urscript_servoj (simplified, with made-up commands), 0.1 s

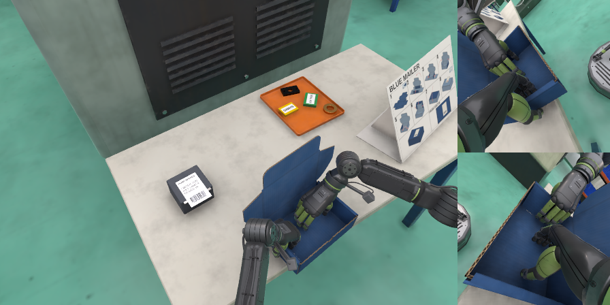R joints 65 19 -55 68 87 -80 -54, 543 -37 17, 1 1 -100, -4 100 1, 71, tips 16 3 124, 21 88 125, 4 88 125, -12 90 122, -27 89 109. L joints 67 33 -61 83 89 -78 -42, 514 109 25, 0 10 -100, -8 99 10, 36, tips 15 -21 124, 21 -72 126, 4 -72 125, -12 -73 122, -27 -74 109. Torso joints 314. Base. Camera 223 414 989, 57 -29 -77, -52 -85 -6
right: servoj([1.1370, 0.3267, -0.9569, 1.1868, 1.5184, -1.4020, -0.9357])
right: rq_move(67)
right: set_thumb([0.016, 0.003, 0.124])
right: set_index([0.021, 0.088, 0.125])
right: set_middle([0.004, 0.088, 0.125])
right: set_ring([-0.012, 0.090, 0.122])
right: set_little([-0.027, 0.089, 0.109])
left: servoj([1.1713, 0.5771, -1.0697, 1.4566, 1.5573, -1.3697, -0.7343])
left: rq_move(159)
left: set_thumb([0.015, -0.021, 0.124])
left: set_index([0.021, -0.072, 0.126])
left: set_middle([0.004, -0.072, 0.125])
left: set_ring([-0.012, -0.073, 0.122])
left: set_little([-0.027, -0.074, 0.109])
set_torso([0.314])
set_base([0.000, 0.000, 0.0000])

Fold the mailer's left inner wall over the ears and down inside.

right: servoj([1.1161, 0.3286, -0.9596, 1.1743, 1.5180, -1.3909, -0.9588])
right: rq_move(73)
right: set_thumb([0.015, 0.005, 0.125])
right: set_index([0.021, 0.089, 0.125])
right: set_middle([0.004, 0.088, 0.126])
right: set_ring([-0.012, 0.089, 0.122])
right: set_little([-0.028, 0.092, 0.108])
left: servoj([1.1709, 0.5772, -1.0695, 1.4538, 1.5580, -1.3708, -0.7362])
left: rq_move(164)
left: set_thumb([0.015, -0.023, 0.124])
left: set_index([0.021, -0.072, 0.125])
left: set_ring([-0.012, -0.070, 0.122])
left: set_little([-0.027, -0.073, 0.109])
